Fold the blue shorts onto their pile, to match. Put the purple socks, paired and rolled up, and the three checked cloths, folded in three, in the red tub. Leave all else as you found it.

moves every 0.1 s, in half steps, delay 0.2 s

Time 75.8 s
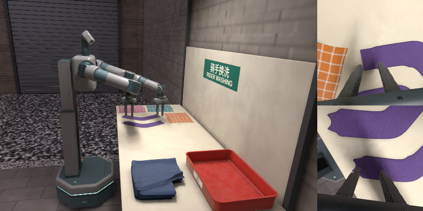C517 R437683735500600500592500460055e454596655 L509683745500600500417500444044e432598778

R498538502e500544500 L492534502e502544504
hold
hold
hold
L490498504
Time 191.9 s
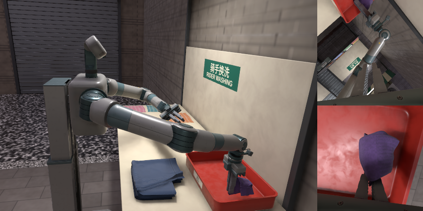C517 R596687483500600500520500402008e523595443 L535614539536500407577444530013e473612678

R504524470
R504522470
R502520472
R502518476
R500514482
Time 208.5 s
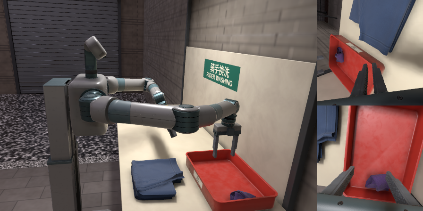C517 R589648505500600500598500519089e526576446 L525653568533585458430552550013e479590678

L427518569518436550500e506472498
L429514567518438544500e504476498
L433508563520442538500
L437504561520448532500
L443500555520452528500
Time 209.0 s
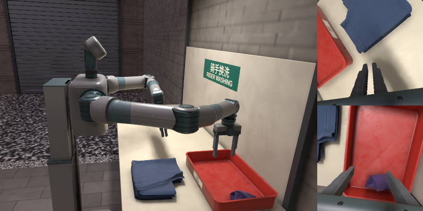C517 R589648505500600500598500519089e526576446 L511657581516596479403520516013e480584677

L448498548518458524500
L452496542518464520500
L458494536516470516500
L466494530514476512500
L476494524510480510500
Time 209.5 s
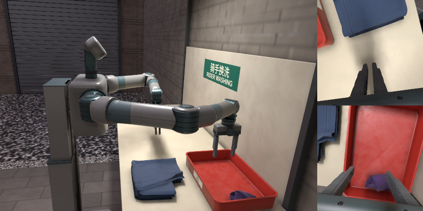C517 R589648505500600500598500519089e526576446 L502657590505600493401505491013e480581677

L482496516
L490498510504492504500
L494498504
hold
hold
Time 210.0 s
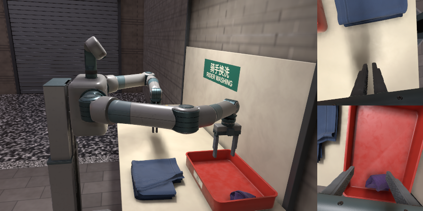C517 R589648505500600500598500519089e526576446 L498656594500600500402500480013e480580677

R480500510 L496500504
R462504522500498500494 L492502508500500500503
R436508541 L490504514
R417512555500500500495e498498496 L486504518500500500504
R403514563500500500500 L486506520
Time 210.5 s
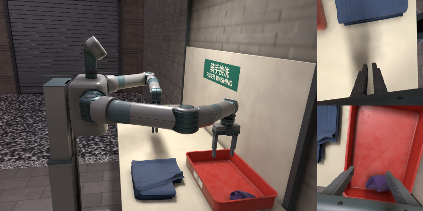C517 R584648507500600500598500520083e525576445 L497657595500600500402500480016e479580678

R397516567500500500495 L484506520
R395516569 L484506520
R395516569500500502496 L486506522500500500505
R395516569 L486508522
R395516567500500502495 L486508522
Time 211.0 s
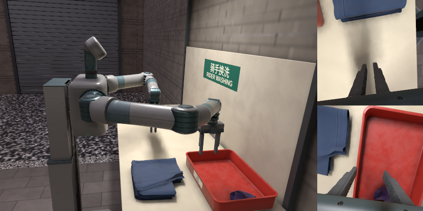C517 R565652520501600500598499520070e525576445 L495658599500600500402500480023e476581681

R395516567 L484508522
R395516567500500500496 L484506520500502500504
R395516569 L484506520
R395516567500500502495 L486506520
R395518569 L486506520e480498516
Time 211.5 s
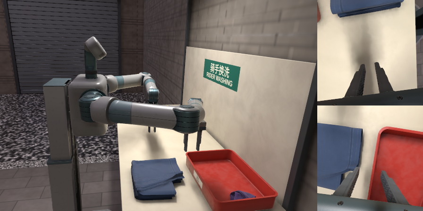C517 R547655533501600499598499520061e528578451 L493660603500600500402500480027e471582685

R395516567502498502496 L486506520502500500505
R395518567e517508568 L486506522
R395516567502500500495e517512574 L484508520
R395516567500500500500e515510586 L484506520
R395516567500500500496 L484508520500500498504
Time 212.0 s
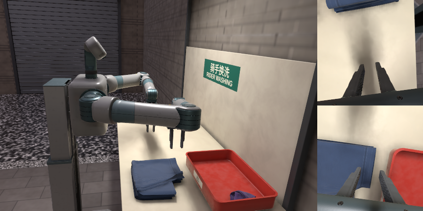C517 R525659547500600500598500520047e531580464 L490661608500600500402500481032e467582688

R395516567 L486508522
R397516567500500502496 L486506520
R405516561 L486504518
R415514553 L488504516
R432510541 L490504512
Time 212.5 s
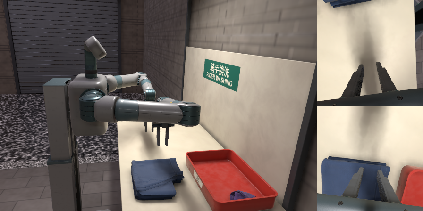C517 R505662561500600499598500520039e533583483 L487663612500600500402500481036e462583692

R450506528 L492502508500500500503
R470502516
hold
hold
L500498498504498504500
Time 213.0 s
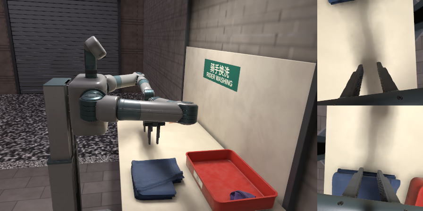C517 R495664567499600500598501519039e533586491 L486664614502600499402502482039e458584694

hold
hold
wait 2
B500501500
B499504500
B499508500
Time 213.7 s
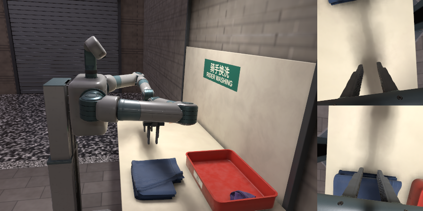C517 R495664567498600501598502519039e533586491 L486664614502600499402502482039e458584695

B498513500
R498498500 L498500500 B498518500
B497523500
B496527500
B496531500
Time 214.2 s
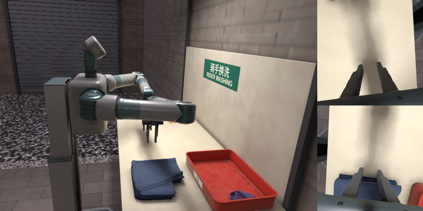C517 R493664574498600501598502519039e531586499 L484664621502600499402502482039e456584702

B495535500
B495539500
B494543500
B494547500
B493550500
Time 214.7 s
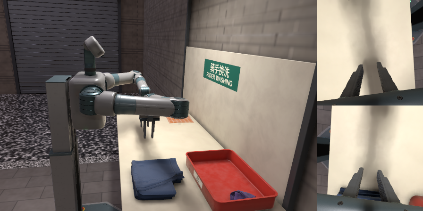C517 R486664595498600501598502519039e524586517 L477664642502600499402502482039e450584720

B493554501
B492557501
B492560500
B491562500
B491565500
